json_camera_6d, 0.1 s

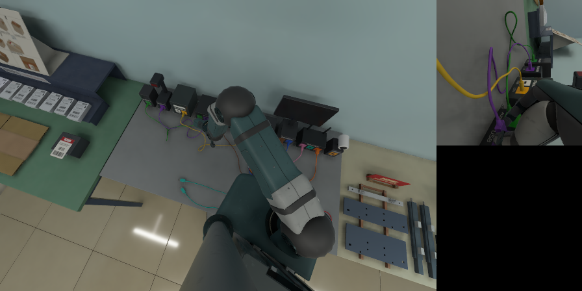R -82 -138 973, 21 -30 93, -95 -29 12, 4, tips 16 33 125, 17 58 125, 7 45 63. Base. Head 31 69. Camera 903, 0 -36 -93
{"arm": {"position": [-0.082, -0.138, 0.973], "rotation": [-0.238, 0.909, 0.342, -0.949, -0.292, 0.116], "gripper": 0.004, "thumb": [0.016, 0.033, 0.125], "index": [0.017, 0.058, 0.125], "middle": [0.007, 0.045, 0.063]}, "base": [0.000, 0.000, 0.000], "head": [0.547, 1.200]}

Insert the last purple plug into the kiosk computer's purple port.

{"arm": {"position": [-0.081, -0.140, 0.974], "rotation": [-0.244, 0.907, 0.343, -0.947, -0.300, 0.119], "gripper": 0.000, "thumb": [0.017, 0.048, 0.120], "index": [0.019, 0.043, 0.120], "middle": [0.007, 0.045, 0.063]}, "base": [0.000, 0.000, 0.000], "head": [0.546, 1.200]}
